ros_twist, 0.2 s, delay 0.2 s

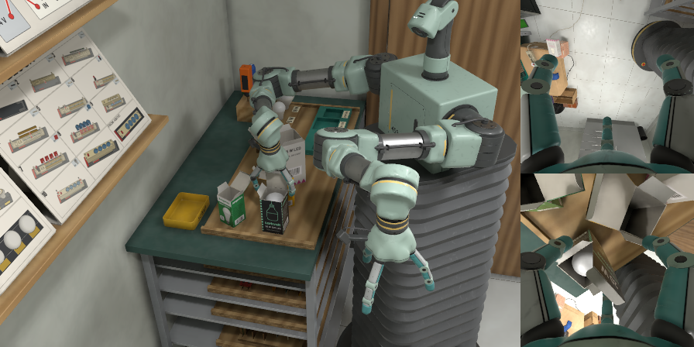R 389 -242 159, -16 -18 -97, -97 20 13, 109, tips 0 -62 146, 54 31 146, -54 31 147. L 424 440 356, 0 0 -100, 0 -100 0, 142, tips 0 82 147, 71 -41 147, -71 -41 147. Base. Camera 933 1184 1241, -27 -78 -57, -93 37 -6

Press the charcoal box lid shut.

right_twist: {linear: {x: 0.009, y: 0.012, z: 0.006}, angular: {x: -0.07, y: 0.09, z: -0.01}}
right_gripper: {position: 0.090}
right_thumb: {thumb_x: 0.000, thumb_y: 0.025, thumb_z: 0.000}
right_index: {index_x: -0.024, index_y: -0.014, index_z: 0.000}
right_middle: {middle_x: 0.010, middle_y: -0.008, middle_z: 0.000}
left_twist: {linear: {x: 0.000, y: 0.000, z: 0.000}, angular: {x: 0.00, y: 0.00, z: 0.00}}
left_gripper: {position: 0.142}
left_thumb: {thumb_x: 0.000, thumb_y: 0.000, thumb_z: 0.000}
left_index: {index_x: 0.000, index_y: 0.000, index_z: 0.000}
left_middle: {middle_x: 0.000, middle_y: 0.000, middle_z: 0.000}
cmd_vel: {linear: {x: 0.000, y: 0.000}, angular: {z: 0.00}}
